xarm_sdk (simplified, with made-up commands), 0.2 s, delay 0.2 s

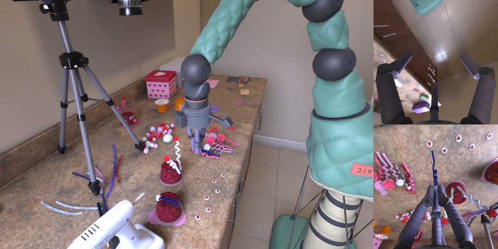R 353 -541 89, -1 0 -100, 91 41 -1, 10. L 491 -63 292, 0 0 -100, 0 100 0, 102. Camera 878 -346 482, -80 -35 -48, -38 93 -4
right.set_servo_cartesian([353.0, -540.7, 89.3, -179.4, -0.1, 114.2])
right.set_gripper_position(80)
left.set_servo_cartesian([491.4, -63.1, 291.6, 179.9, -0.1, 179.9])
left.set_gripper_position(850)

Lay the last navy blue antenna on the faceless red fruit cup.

right.set_servo_cartesian([470.4, -531.2, 91.6, -179.8, -0.1, 110.1])
right.set_gripper_position(73)
left.set_servo_cartesian([491.4, -62.9, 291.6, 179.9, -0.1, 180.0])
